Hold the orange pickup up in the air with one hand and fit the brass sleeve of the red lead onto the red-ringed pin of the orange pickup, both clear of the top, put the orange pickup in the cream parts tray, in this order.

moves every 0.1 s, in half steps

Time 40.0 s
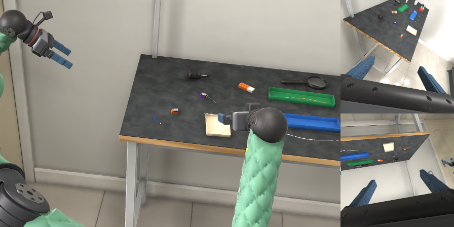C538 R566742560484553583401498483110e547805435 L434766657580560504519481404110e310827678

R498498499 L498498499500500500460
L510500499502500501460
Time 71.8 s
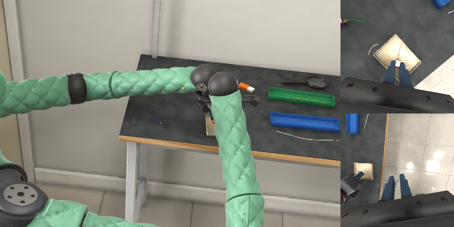C538 R568781588525595520524514404014e560775460 L562811640528594519556500417011e433801665

L500528500
L498524499
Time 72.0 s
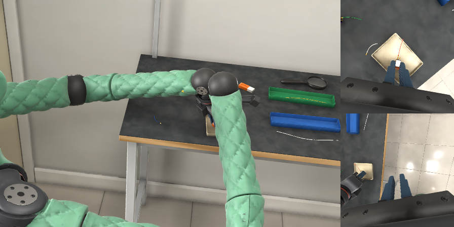C538 R568781588525595520524514404014e560775460 L562813640528594519556500417011e433803665

L497514501500500500513
L497504501
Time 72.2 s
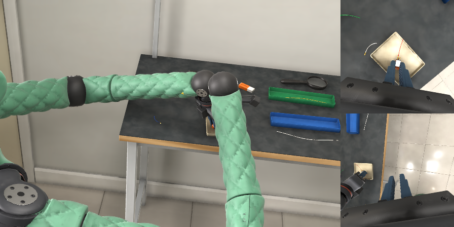C538 R568781588525595520524514404014e560775460 L562815640528594519556500417011e432804665

hold
hold
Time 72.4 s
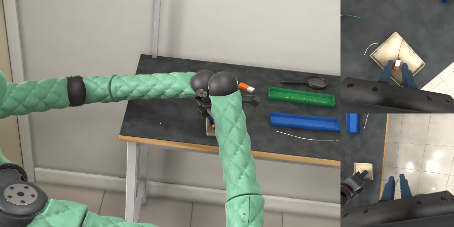C538 R568781588525595520524514404014e560775460 L562816640528594519556500417024e432804665

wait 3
L498498499
hold
hold
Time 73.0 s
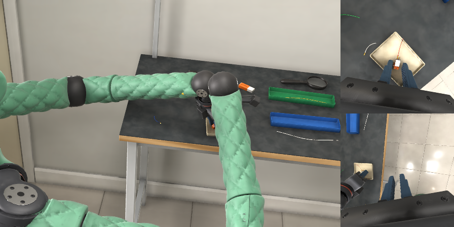C538 R568781588525595520524514404014e560775460 L562816640528594519556500417024e433804665

L498496499
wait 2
L497480501
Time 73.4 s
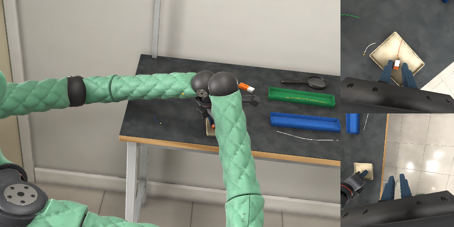C538 R568781588525595520524514404014e560775460 L563816640528594519556500417024e433804665

L496462500
L487442502498500499500
